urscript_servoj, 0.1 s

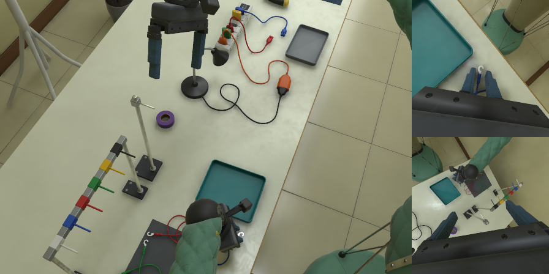R joints 126 41 -103 95 -39 75 -105, 743 -86 477, -6 55 -83, 41 78 48, 110. L joints 111 34 -127 121 -59 54 -83, 551 54 15, -36 -22 -91, -53 85 1, 22. Torso joints 562. Camera 527 398 1079, 16 -49 -86, -95 -31 0
servoj([2.2051, 0.7187, -1.7946, 1.6598, -0.6880, 1.3014, -1.8340]) # right
rq_move(0) # right
servoj([1.9400, 0.5950, -2.2224, 2.1200, -1.0229, 0.9356, -1.4548]) # left
rq_move(203) # left
set_torso([0.562])

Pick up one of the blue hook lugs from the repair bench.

servoj([2.2048, 0.7183, -1.7946, 1.6589, -0.6877, 1.3018, -1.8342]) # right
servoj([1.9392, 0.5960, -2.2241, 2.1205, -1.0230, 0.9323, -1.4479]) # left
rq_move(213) # left
